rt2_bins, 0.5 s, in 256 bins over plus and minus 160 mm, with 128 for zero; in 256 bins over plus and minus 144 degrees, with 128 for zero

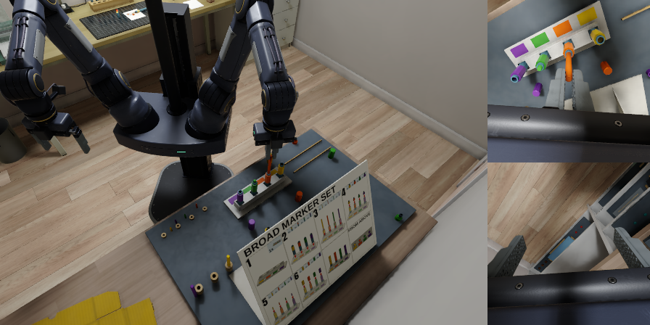R 390 -200 1077, 0 0 -100, 0 100 0, 110. L 336 408 1053, -1 0 -100, -23 97 1, 8. Base. Camera 905 366 1726, -62 -4 -78, -9 100 2

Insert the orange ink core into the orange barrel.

0 128 128 128 128 128 128 0 128 128 87 128 128 128 238 128 128 128
